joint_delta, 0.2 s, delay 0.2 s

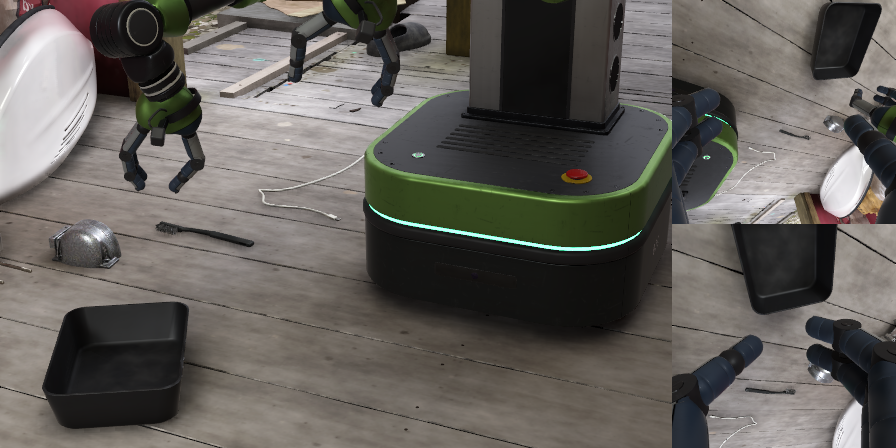R joints 16 26 57 13 -107 51, 556 -372 335, -4 -29 -96, 47 -85 24, 32, tips 0 -25 146, 12 24 146, -12 24 146. L joints -21 16 94 44 -73 144, 539 -88 507, -8 -34 -94, 45 -85 27, 92, tips 0 55 145, 12 -54 147, -12 -54 147. Torso joints 222. Camera 1766 519 939, -81 -41 -42, -44 90 -3

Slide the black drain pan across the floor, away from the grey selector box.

R500500499500500500501t500500500i500501501m500501501 L500500501500499501501t500500500i500500500m500500500 T458
